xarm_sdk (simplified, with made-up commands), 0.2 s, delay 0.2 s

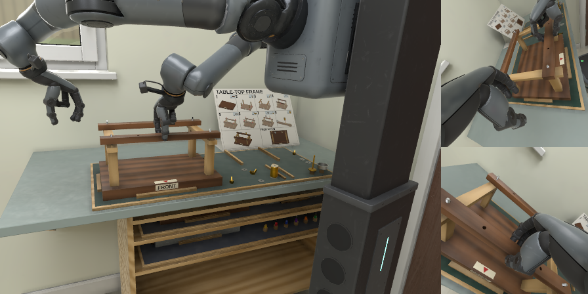R 402 261 188, 0 -1 -100, 97 -24 0, 24, tips 17 27 123, 25 68 124, 6 68 124, -14 43 56. L 516 504 239, -1 1 -100, -37 93 1, 45, tips 16 -16 124, 26 -77 125, 6 -77 124, -13 -41 66. Base. Camera -419 670 432, 76 -58 -29, -60 -80 4
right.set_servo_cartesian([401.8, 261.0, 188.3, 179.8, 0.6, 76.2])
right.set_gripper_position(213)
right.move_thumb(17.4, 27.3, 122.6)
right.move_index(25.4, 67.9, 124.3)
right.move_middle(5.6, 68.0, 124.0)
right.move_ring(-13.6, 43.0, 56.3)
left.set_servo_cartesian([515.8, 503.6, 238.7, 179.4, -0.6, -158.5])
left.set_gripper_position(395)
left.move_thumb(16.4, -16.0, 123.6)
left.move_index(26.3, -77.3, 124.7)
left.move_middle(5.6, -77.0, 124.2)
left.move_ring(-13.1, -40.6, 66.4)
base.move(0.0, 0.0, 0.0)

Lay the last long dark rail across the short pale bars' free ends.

right.set_servo_cartesian([401.6, 260.7, 182.5, 179.8, 0.5, 76.2])
right.set_gripper_position(94)
right.move_thumb(17.4, 30.3, 121.7)
right.move_index(25.4, 66.4, 123.8)
right.move_middle(5.6, 66.9, 123.4)
right.move_ring(-13.5, 43.0, 56.2)
left.set_servo_cartesian([515.5, 503.4, 238.6, 179.4, -0.6, -158.5])
left.set_gripper_position(396)
left.move_thumb(16.5, -15.3, 123.7)
left.move_index(26.5, -77.3, 124.7)
left.move_ring(-13.4, -40.7, 65.8)
